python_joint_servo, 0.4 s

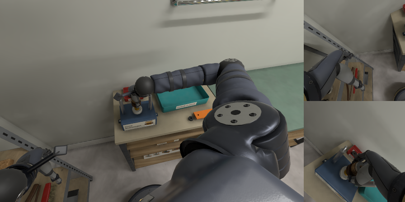R joints 53 66 -72 125 32 -76 80, 480 -283 161, 0 0 -100, 96 -28 0, 42, tips 16 18 124, 21 74 125, 4 75 125, -13 69 122, -27 70 110. L joints 33 33 -49 137 18 -107 60, 421 120 201, 0 0 -100, -100 0 0, 96, tips 15 12 123, 21 -106 124, 4 -106 125, -13 -107 122, -28 -104 102. Torso joints 778. Base. Head -43 50. Camera 107 -53 684, 47 -44 -77, -68 -73 0
right.servo_j([0.920, 1.148, -1.257, 2.180, 0.560, -1.332, 1.400])
right.gripper.move(0.042)
right.move_thumb(0.016, 0.018, 0.124)
right.move_index(0.021, 0.074, 0.125)
right.move_middle(0.004, 0.075, 0.125)
right.move_ring(-0.013, 0.069, 0.122)
right.move_little(-0.027, 0.070, 0.110)
left.servo_j([0.568, 0.583, -0.851, 2.385, 0.319, -1.863, 1.049])
left.gripper.move(0.096)
left.move_thumb(0.015, 0.012, 0.123)
left.move_index(0.021, -0.106, 0.124)
left.move_middle(0.004, -0.106, 0.125)
left.move_ring(-0.013, -0.107, 0.122)
left.move_little(-0.028, -0.104, 0.102)
torso.move(0.778)
base.move(0.000, 0.000, 0.000)
head.move(-0.750, 0.876)

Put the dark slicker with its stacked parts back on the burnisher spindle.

right.servo_j([0.858, 1.126, -1.283, 2.133, 0.479, -1.277, 1.429])
right.gripper.move(0.028)
right.move_thumb(0.016, 0.035, 0.121)
right.move_index(0.021, 0.065, 0.123)
right.move_middle(0.005, 0.067, 0.123)
